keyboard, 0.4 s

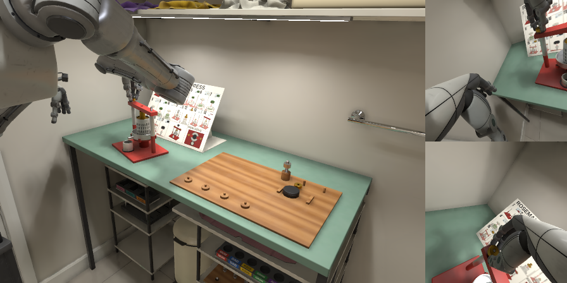R -342 304 1206, 0 100 0, 21 0 98, 19, tips 16 33 134, 25 69 135, 7 67 135, -11 47 60. L -570 338 1029, 0 100 0, 17 0 -99, 104, tips 9 10 133, 25 -112 135, 6 -113 135, -11 -113 131. Base. Camera 1370, 1 38 92, 100 -3 0

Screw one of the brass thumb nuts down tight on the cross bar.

R> r1 q23 z2 thumb 0 -7 2 index 1 4 1 middle 0 2 0
